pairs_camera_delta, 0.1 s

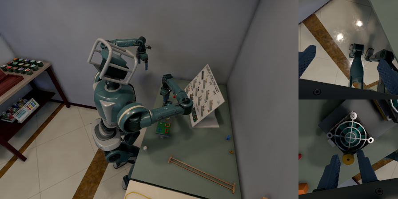R 140 -3 1312, 3 72 69, -63 55 -55, 31. L -55 -288 1356, 3 72 69, 51 59 -63, 110. Base. Camera 1011, -2 -72 -69

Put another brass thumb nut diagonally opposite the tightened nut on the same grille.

R: position x=+0 y=-3 z=-3 | L: position x=+0 y=+0 z=+0 | base forward=+0 left=+0 turn_left=+0.0
